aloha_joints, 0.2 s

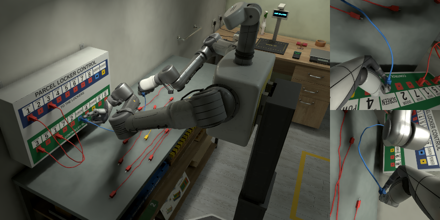R joints 54 64 -87 126 3 -64 43, 610 -233 185, 46 -44 -77, 69 73 0, 3, tips 16 38 134, 17 65 135, 7 48 69, -11 46 61. L joints 61 11 -76 66 18 -101 -62, 742 106 169, 66 75 -3, 2 3 100, 3, tips 16 -38 134, 17 -65 135, 7 -49 68, -11 -46 61. Torso joints 873. Base. Camera -124 987 1028, 36 -75 -56, -89 -46 3
[1.061, 0.196, -1.328, 1.159, 0.306, -1.756, -1.090, 0.03, 0.016, -0.038, 0.134, 0.017, -0.065, 0.135, 0.007, -0.049, 0.068, -0.011, -0.046, 0.061, 0.943, 1.117, -1.510, 2.192, 0.050, -1.111, 0.750, 0.03, 0.016, 0.038, 0.134, 0.017, 0.065, 0.135, 0.007, 0.048, 0.069, -0.011, 0.046, 0.061, 0.873, 0.000, 0.000, 0.000]

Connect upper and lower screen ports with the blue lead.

[1.066, 0.192, -1.329, 1.146, 0.308, -1.745, -1.094, 0.00, 0.016, -0.046, 0.132, 0.018, -0.057, 0.133, 0.007, -0.049, 0.069, -0.011, -0.045, 0.061, 0.943, 1.117, -1.510, 2.192, 0.050, -1.111, 0.749, 0.00, 0.015, 0.045, 0.132, 0.018, 0.059, 0.133, 0.007, 0.048, 0.068, -0.011, 0.046, 0.060, 0.873, 0.000, 0.000, 0.000]
